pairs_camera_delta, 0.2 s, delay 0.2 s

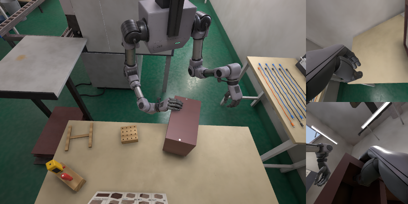R 175 16 965, 98 16 -8, 0 -45 -89, 11, tips 8 27 124, 21 52 123, 5 54 122, -12 55 120, -31 59 108. L 486 11 1007, -5 61 79, -36 -75 56, 16, tips 15 -31 124, 22 -62 125, 5 -62 125, -12 -63 122, -32 -64 110. Base. Camera 1855, 3 -61 -79

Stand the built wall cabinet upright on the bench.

R: position x=+5 y=-34 z=+0 rotation rx=+4.3 ry=+1.1 rz=-0.6 grip=-11 thumb thumb_x=+16 thumb_y=+61 thumb_z=-40 index index_x=-1 index_y=-24 index_z=-14 middle middle_x=+0 middle_y=-8 middle_z=-5 ring ring_x=+1 ring_y=-4 ring_z=-2 little little_x=+0 little_y=+0 little_z=+0 | L: position x=+0 y=+1 z=+0 grip=+1 thumb thumb_x=+0 thumb_y=+1 thumb_z=+1 index index_x=+0 index_y=+0 index_z=+1 middle middle_x=+0 middle_y=+0 middle_z=+0 ring ring_x=+0 ring_y=+0 ring_z=+0 little little_x=+0 little_y=+0 little_z=+0 | base forward=+0 left=+0 turn_left=+0.0
